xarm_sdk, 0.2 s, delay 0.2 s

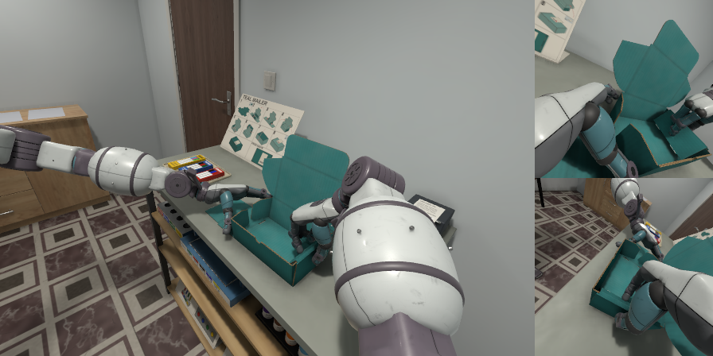R 742 -130 57, 0 -10 -99, -1 99 -10, 15, tips 22 34 153, 23 84 154, 9 55 86. L 740 78 35, 5 -90 -44, -100 -3 -5, 119, tips 22 38 137, 30 -153 137, 6 -153 138. Base. Camera 346 -378 509, 61 63 -48, 74 -67 5
right.set_servo_cartesian([741.7, -130.4, 56.5, -174.2, -0.2, -179.4])
right.set_gripper_position(111)
right.move_thumb(21.7, 33.7, 152.7)
right.move_index(22.7, 84.3, 154.2)
right.move_middle(9.0, 54.9, 85.5)
left.set_servo_cartesian([740.4, 77.7, 34.7, -173.7, -63.8, -93.9])
left.set_gripper_position(850)
left.move_thumb(21.7, 37.7, 136.9)
left.move_index(30.3, -152.6, 137.3)
left.move_middle(6.0, -153.3, 138.2)
base.move(0.0, 0.0, 0.0)

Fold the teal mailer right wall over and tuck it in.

right.set_servo_cartesian([742.6, -133.3, 59.7, -182.7, -0.1, -178.4])
right.set_gripper_position(109)
right.move_thumb(21.7, 33.4, 152.1)
right.move_index(22.6, 84.3, 153.5)
right.move_middle(9.0, 54.9, 85.3)
left.set_servo_cartesian([740.4, 77.7, 34.1, -173.8, -63.8, -93.8])
left.move_thumb(21.6, 37.9, 136.7)
left.move_index(30.2, -152.2, 136.8)
left.move_middle(5.7, -153.3, 137.9)
